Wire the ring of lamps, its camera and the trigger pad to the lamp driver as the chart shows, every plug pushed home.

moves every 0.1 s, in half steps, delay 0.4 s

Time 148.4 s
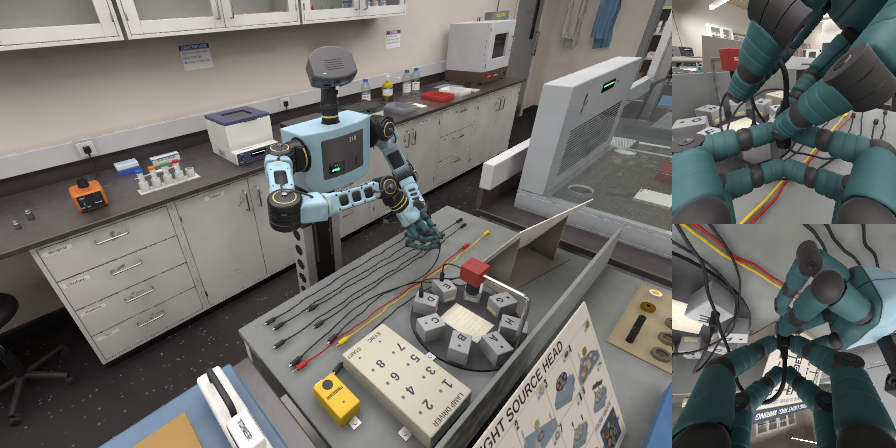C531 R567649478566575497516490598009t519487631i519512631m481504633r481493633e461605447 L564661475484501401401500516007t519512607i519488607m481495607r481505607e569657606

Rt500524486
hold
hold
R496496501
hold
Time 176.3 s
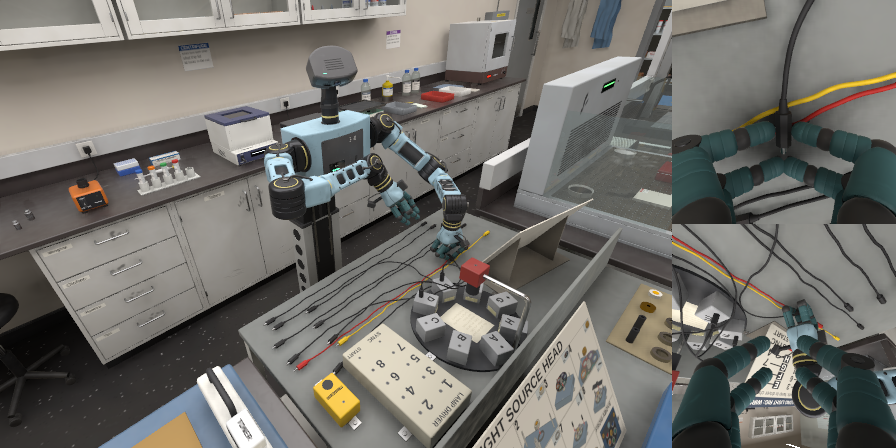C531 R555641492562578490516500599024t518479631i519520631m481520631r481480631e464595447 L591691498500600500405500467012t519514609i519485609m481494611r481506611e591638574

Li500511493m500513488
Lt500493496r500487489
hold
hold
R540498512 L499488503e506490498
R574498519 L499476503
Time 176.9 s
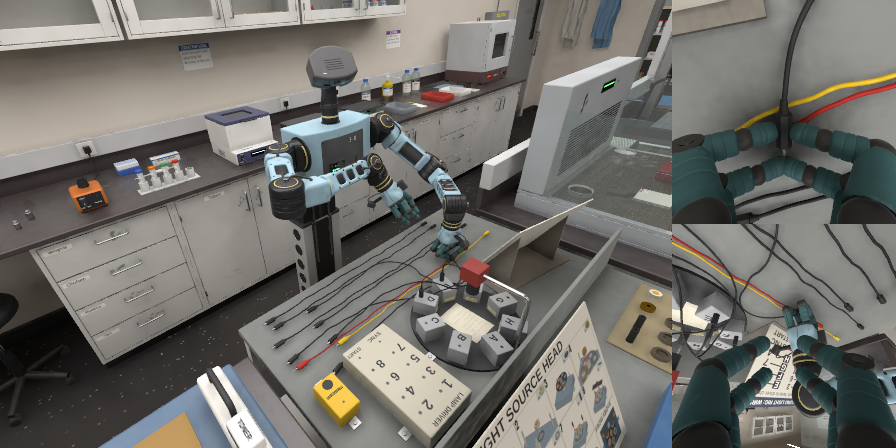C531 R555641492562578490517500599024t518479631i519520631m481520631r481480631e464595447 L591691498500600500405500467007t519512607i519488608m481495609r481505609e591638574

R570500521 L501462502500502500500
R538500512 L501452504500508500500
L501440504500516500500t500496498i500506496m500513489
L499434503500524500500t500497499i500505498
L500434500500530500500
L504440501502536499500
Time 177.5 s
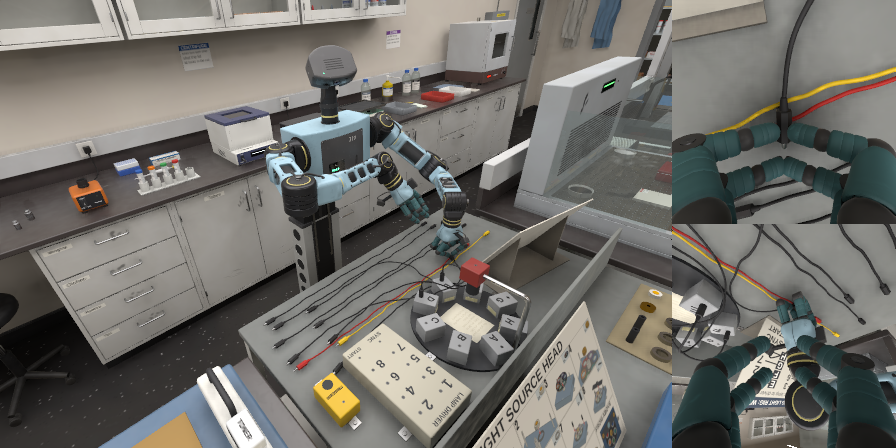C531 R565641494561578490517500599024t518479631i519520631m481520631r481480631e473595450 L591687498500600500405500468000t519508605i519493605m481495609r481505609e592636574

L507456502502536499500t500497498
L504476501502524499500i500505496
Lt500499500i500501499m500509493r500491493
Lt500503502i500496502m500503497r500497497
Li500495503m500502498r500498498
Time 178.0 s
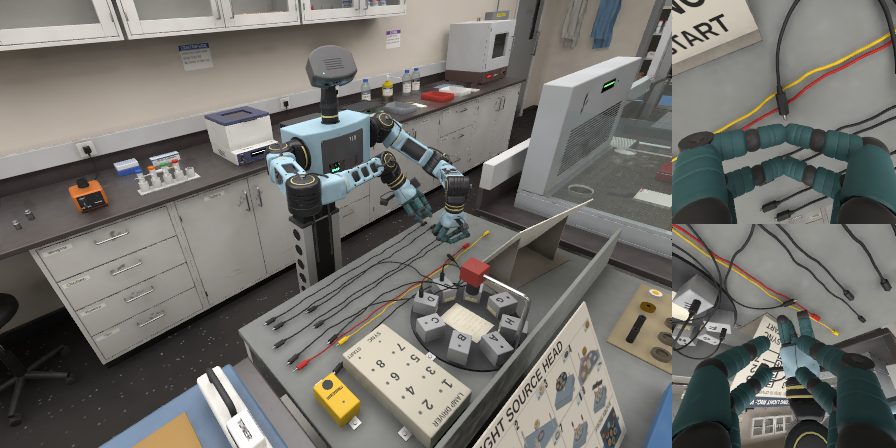C531 R566641494562578490516500599024t518479631i519520631m481520631r481480631e474596450 L592673498500600500401500486000t519506605i519495605m481495609r481505609e595631574

R492498496 L498496501500502500500t500503502i500496503m500501498r500499498
R471494472 L494488496496510501500t500510512i500489512m500492509r500508509
R445490445500502500500 L490478491491522503500t500529522i500469522m500467521r500533521
R429488427 L485470488489528504500t500541520i500459521m500452520r500548520
R422486421500504500500 L485468486489530506500t500537511i500461513m500459512
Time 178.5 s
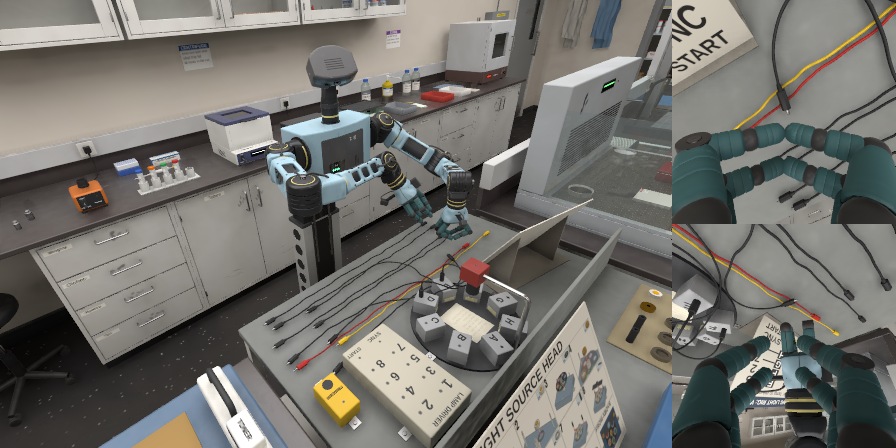C531 R566641494562578490517500599024t518479631i519520631m481520631r481480631e474596450 L593670498500600500400500497000t519509607i519492606m481494610r481506610e596630573

R422486419 L484468484489530506500i500475504m500472503r500528503
R422486419500504500500 L487468486487530506500t500510500
R424488420 L487470486487530506500m500494499r500506499
R424486420500504500500 L487470486489532506500
R424486420 L487470486489532506500
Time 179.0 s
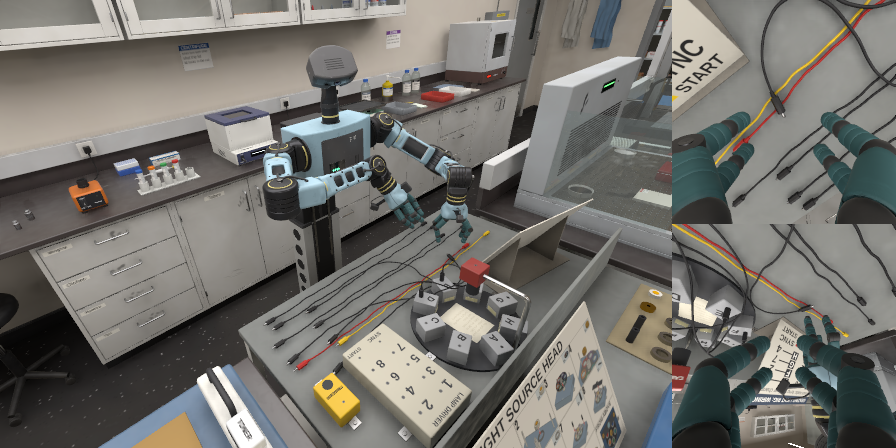C531 R555639482562578489518500598024t518479631i519520631m481520631r481480631e458595446 L591666496498600495401498513078t519549631i519454631m481454632r481546632e597628573

R422486419499504503500 L487468486489530506500
R422488421 L487468486487530504500
R424486420498504501500 L487468486487530504500m500501500
R427486421500504500500 L487470486487530506500
R424486420 L487468486489530506500
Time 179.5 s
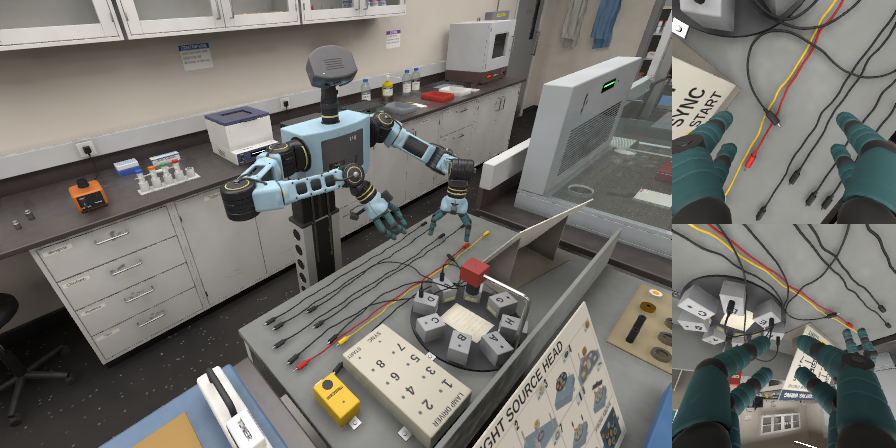C531 R538636463562577488520500598024t518479631i519520631m481520631r481480631e431595448 L588659492491599487407496537100t519558631i519442631m481441631r481558631e597627572

R425486422500504500500 L487468486489530506500
R424486420 L486468484487530506500
R424486420498504501500 L486470484487530506500
R429486427 L487470486489530504500
R452492451 L491480492492520503500
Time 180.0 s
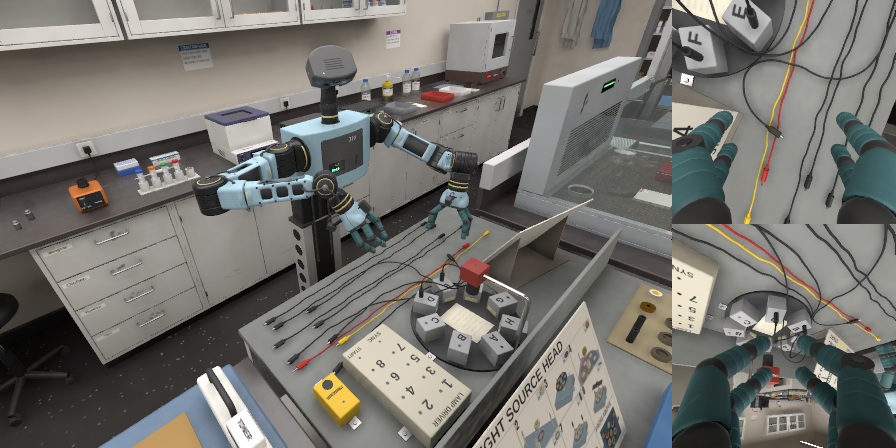C531 R521633444562578486522500597024t518479631i519520631m481520631r481480631e411595458 L585652488483597481419497558100t519558631i519442631m481442631r481559631e598625570

R478496478500502500500
L501498502
hold
hold
hold
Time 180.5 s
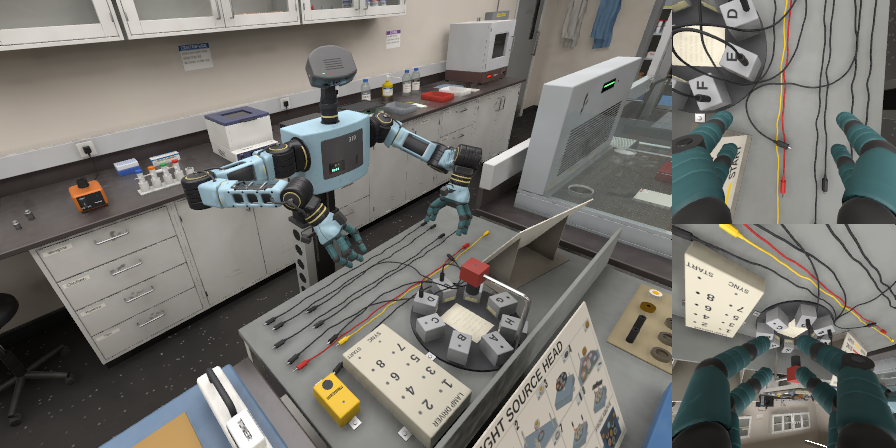C531 R506630427562577485524500597024t518479631i519520631m481520631r481480631e401595466 L582645483475594478434500575100t519558631i519442631m481442631r481559631e597623567

hold
R499498504
R502498506
hold
hold
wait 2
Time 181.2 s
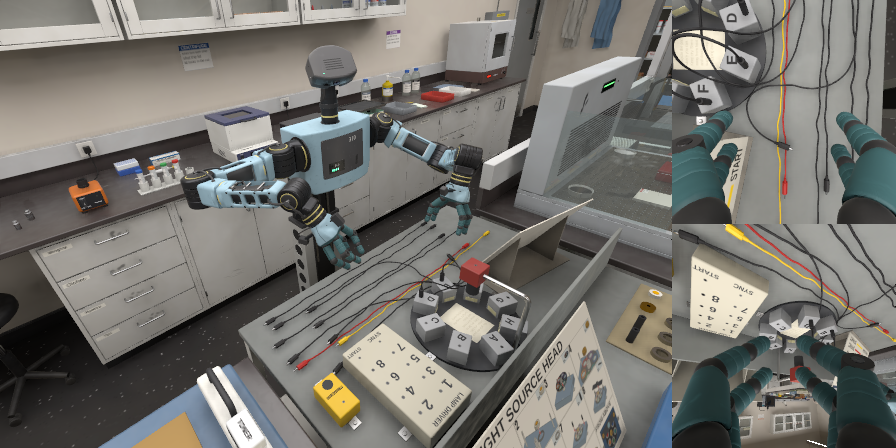C531 R505630426561577484525500597024t518479631i519520631m481520631r481480631e401595466 L582645483474594478435500576100t519558631i519442631m481442631r481559631e597623566

R514484523 L501508510502492499500t500488500i500511500m500512500r500487500
R529468541500498500500 L505516515506482498500
R539458554 L508522518508476497500t500489500i500511500m500512499r500488500
R543456557 L509524520508474497500t500490491i500511492m500512489r500488489
R543458557500498500500 L506524519508474497500t500487486i500512487m500515485r500486485
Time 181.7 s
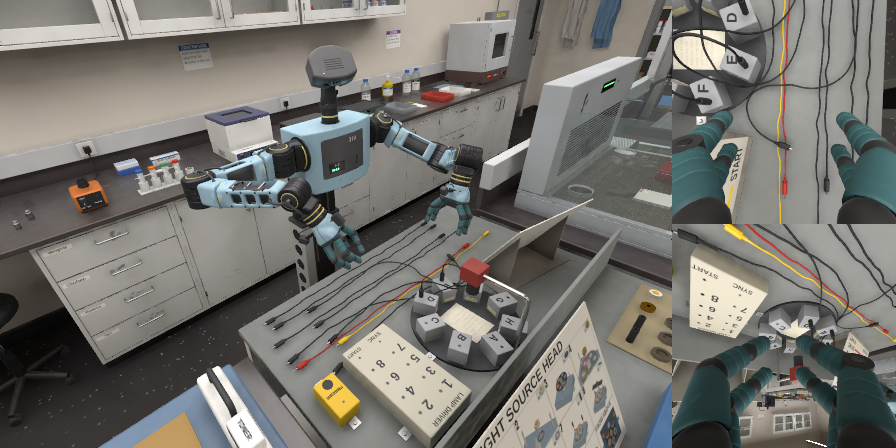C531 R505630427561577484525500597024t518479631i519520631m481520631r481480631e401595466 L582645483475594478434500576099t519558631i519443631m481443631r481558631e597623567

R543460557 L506524519508472497500t500484483i500516482m500515483r500484483
R543466557500496500500e537484473 L506524519508474499500t500488487i500513486m500512487r500488487e500506506
R543470559 L506524519508474497500t500491491i500510489m500509491r500491491e503504514
R546476561500496500500 L506526519508474497500t500492495i500509494m500508495r500492495
R546482562 L506524519508474497500t500492497i500508496m500508497r500492497
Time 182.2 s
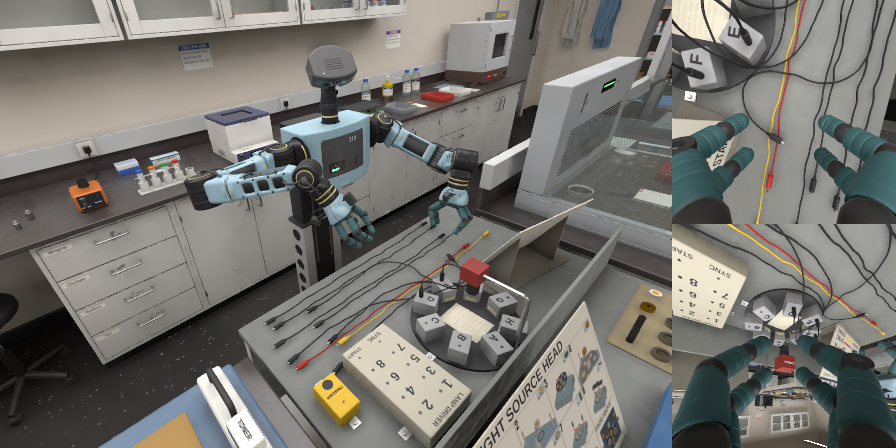C531 R515621440561577485524500597024t518479631i519520631m481520631r481480631e407594460 L584651487481596479420497560053t519533618i519465620m481467618r481534618e598625571

R546488562 L506524517508474497500t500496499i500503498m500503499r500497499
R547492564500496500500 L506524517508474497500t500497500i500504499m500503499r500496499
R547496564 L506524517508474497500t500499499i500504498m500503498r500496498
R548498566 L506524517508474497500t500499500i500503500m500502500r500498500
R550500566499498498500 L506524517508474497500t500498499i500502499m500503499r500497499
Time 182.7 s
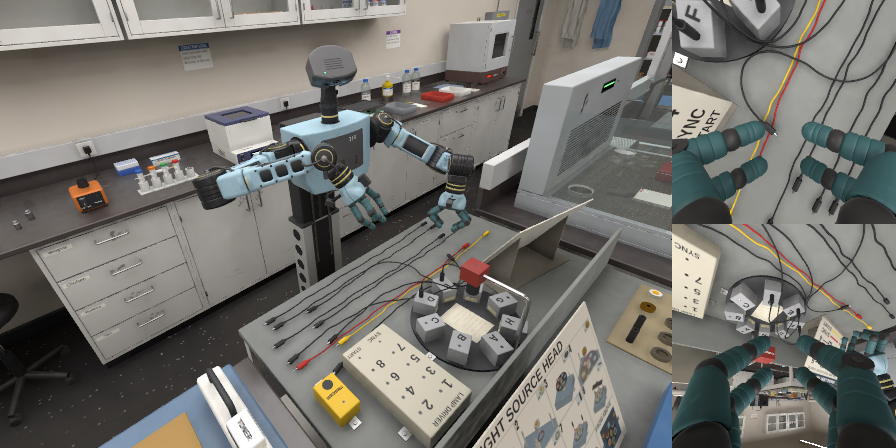C531 R524616451561578486522500598024t518479631i519520631m481520631r481480631e415590455 L585656491486597481410495544026t519521609i519478610m481478609r481522610e598627573

R547500564 L506524517508474497500t500500501i500500501m500500501r500500501
R547500564502496499500e571480484 L506524517508474497500
R546502562502496499500e572480488 L506522517508474497500
R543508559e569484491 L503524516508474497500
R540518556499498498500 L503524516508474497500
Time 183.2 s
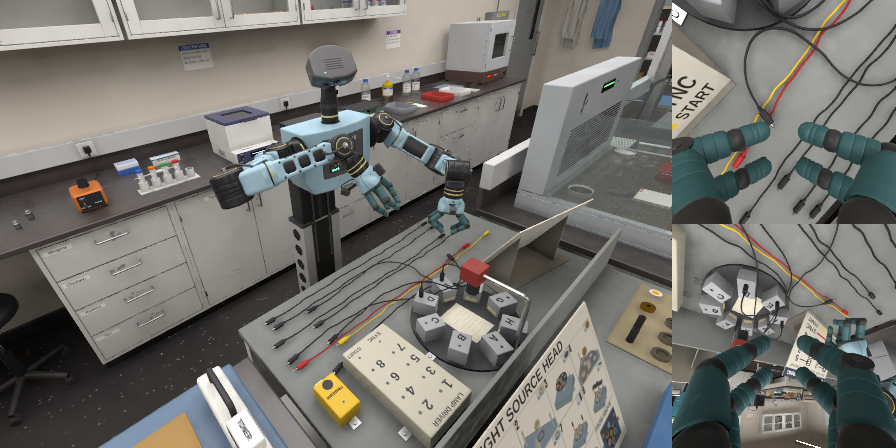C531 R535615466561578487520500598024t518479631i519520631m481520631r481480631e429587449 L587662494491598485403495524021t519518608i519481608m481482608r481518609e597629576

R536526551499496498500 L503524516508474497500
R533534548 L505522515508474497500
R529546541 L505524515508474497500
R525556536 L503524514508472497500
R521564531500498500500 L503524514508472497500
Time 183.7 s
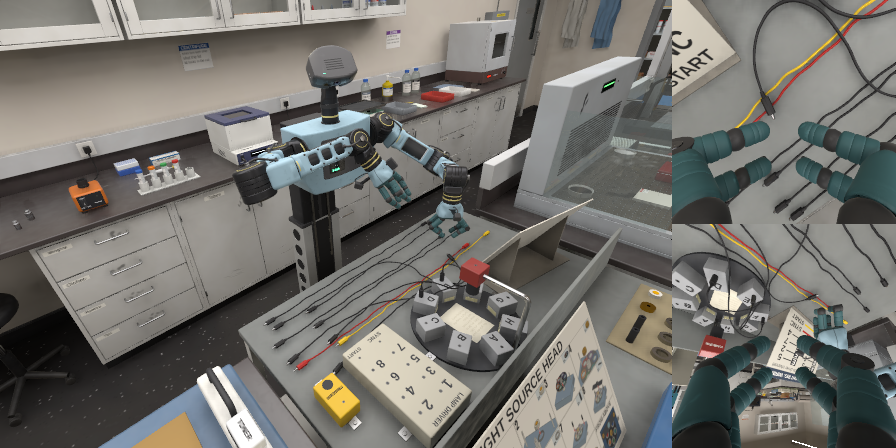C531 R545618479562578488519500598024t518479631i519520631m481520631r481480631e445584447 L588668498495599490400496503022t519519609i519481609m481481609r481519609e597631577

R518568530 L504524513508474497500
R517570530 L505524515509474497500
R516566528e537528502 L504522513508476497500
R511544520e527514504 L501514510506484498500
R504520511e511504501 L500506506502492499500
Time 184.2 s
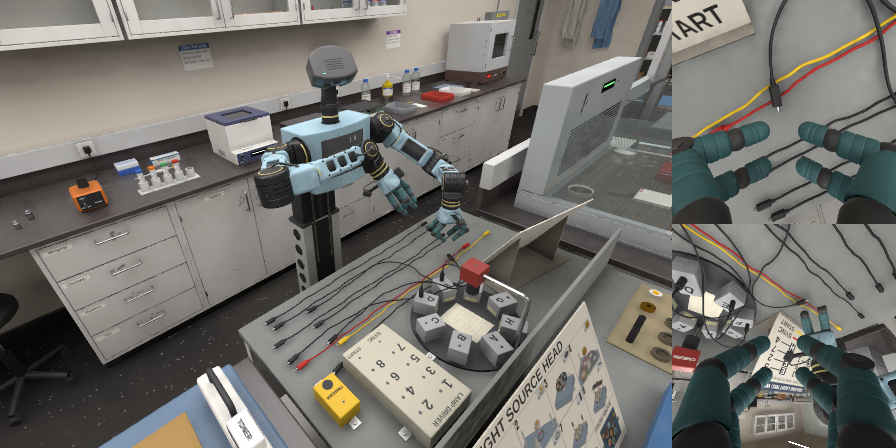C531 R552630488562578489517500599024t518479631i519520631m481520631r481480631e457587447 L589674501499600495402498481022t519519609i519481609m481481609r481519609e595633578

R499504504e502504499
Re500502500
hold
hold
L501520489
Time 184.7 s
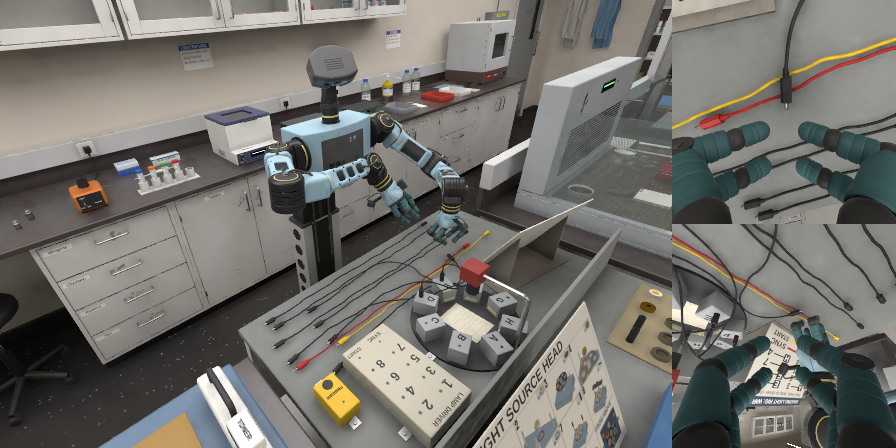C531 R555641492562578489517500599024t518479631i519520631m481520631r481480631e464592447 L590677503500600500405500468022t519519609i519481609m481481609r481519609e594635578

L503542478
L503552478502498499500
L501546483
L499536492
L497530499
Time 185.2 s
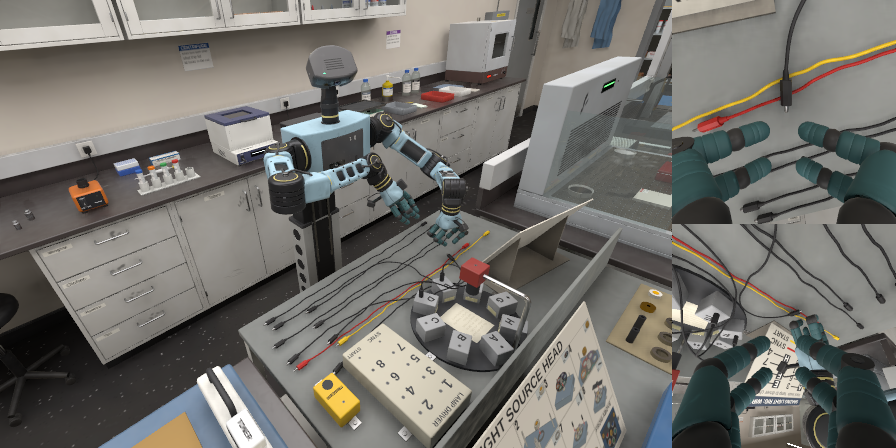C531 R555640492562578489517500599024t518479631i519520631m481520631r481480631e464592447 L591680502500600500405500468022t519519609i519481609m481481609r481519609e594635578

L498524501
L498518501
L498510501e502498499
L498504501
hold
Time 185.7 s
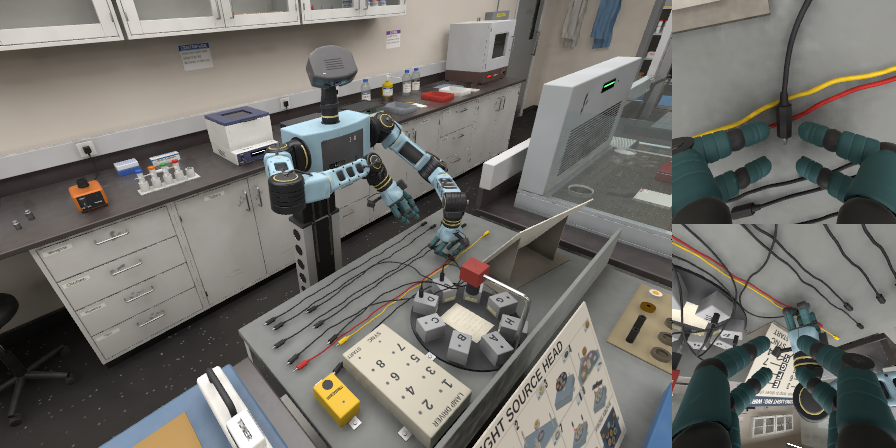C531 R555640492562578489517500599024t518479631i519520631m481520631r481480631e464592447 L591689499500600501406500467022t519519609i519481609m481481609r481519609e591638575

hold
Lt500495500i500505500m500505500r500495500
hold
Lt500495500i500505500m500505500r500495500
Lt500495500i500505500m500505500r500495500
Lt500495500i500505500m500505500r500495500
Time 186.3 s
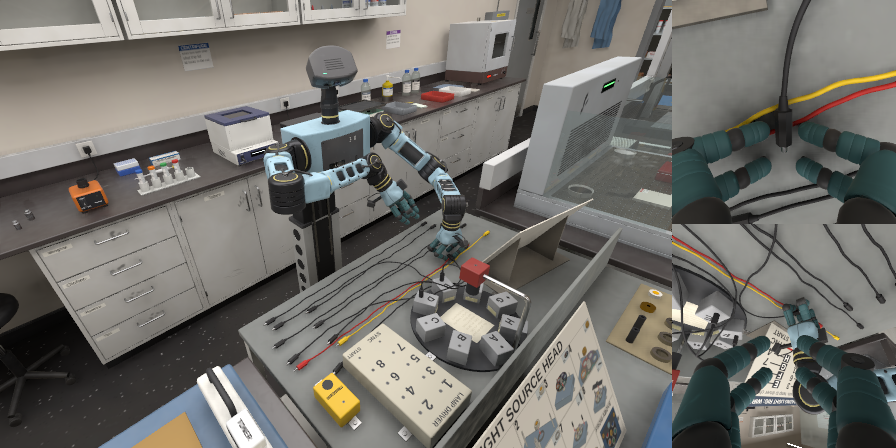C531 R555640492562578489517500599024t518479631i519520631m481520631r481480631e464592447 L591691499500600501406500467022t519519609i519481609m481481609r481519609e591638575

Lt500500499i500500499m500505500r500495500
L499500503t500501499i500500499m500505500r500495500
Lm500505500r500495500
Lm500505500r500495500
Lm500505500r500495500
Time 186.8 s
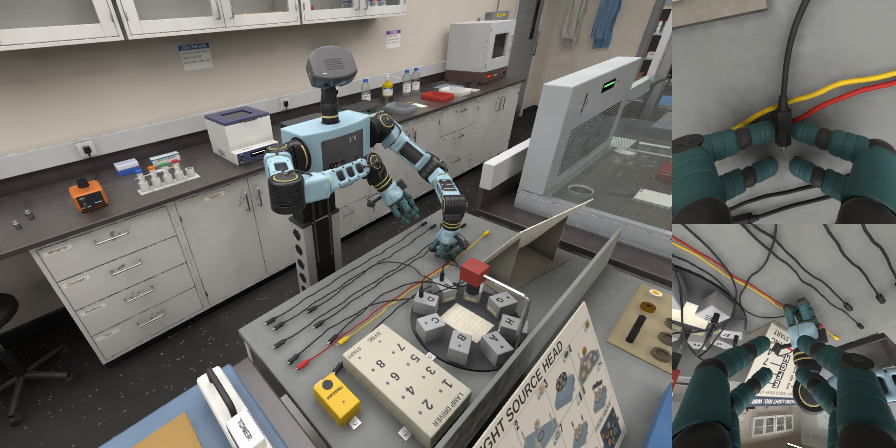C531 R555640492562578489517500599024t518479631i519520631m481520631r481480631e464592447 L591691498500600500406500467010t519512610i519486610m481488609r481512609e591638575

Lm500505500r500494500
Lm500506499r500494499
Lt500498499i500503498m500504496r500496496
Lt500495497i500508495m500509492r500491492
Lt500492494i500513491m500513488r500487488
